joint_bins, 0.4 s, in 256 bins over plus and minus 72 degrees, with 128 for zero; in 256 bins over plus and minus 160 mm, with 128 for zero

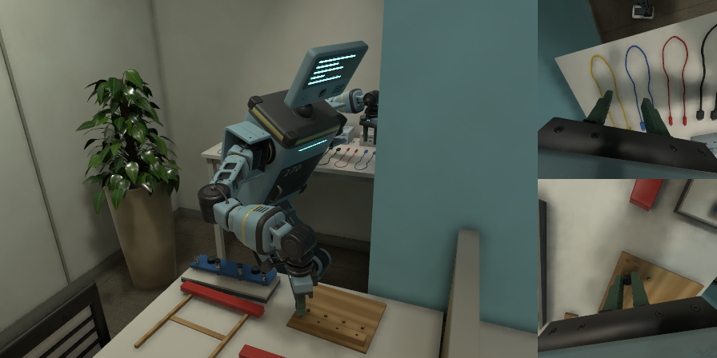R joints 107 64 -76 73 -96 88 137, 553 -521 805, 0 0 -100, -79 62 0, 15. L joints 125 145 -74 139 -79 104 -102, 114 521 931, -1 1 -100, -99 13 1, 50. Torso joints 336. Base. Camera 1137 -1180 1547, -66 64 -38, 71 70 -5

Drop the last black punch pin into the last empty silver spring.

131 129 130 130 128 133 129 15 128 128 128 128 128 128 128 117 128 128 128 128
